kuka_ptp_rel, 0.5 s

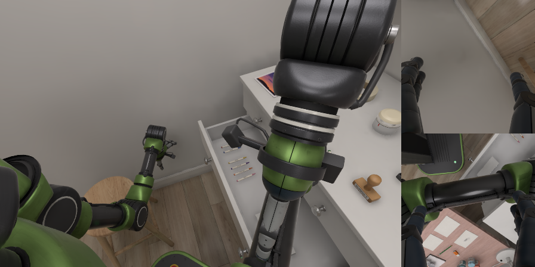R joints -4 78 127 -3 115 2, 275 -200 1033, 0 0 -100, 100 0 0, 126, tips 0 -75 146, 12 74 147, -12 74 147. L joints 17 15 90 -13 -115 -19, 572 401 445, 45 16 -88, -89 4 -45, 126, tips 0 75 145, 12 -74 147, -12 -74 147. Torso joints 229. Camera 117 -207 1361, 53 42 -74, 48 -87 -15

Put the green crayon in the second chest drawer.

R: PTP_REL {A1 -0.01, A2 -0.37, A3 0.21, A4 -0.01, A5 0.14, A6 0.00}
L: PTP_REL {A1 0.00, A2 0.10, A3 -0.59, A4 0.04, A5 0.45, A6 0.12}
SET_torso({t1 14.3})
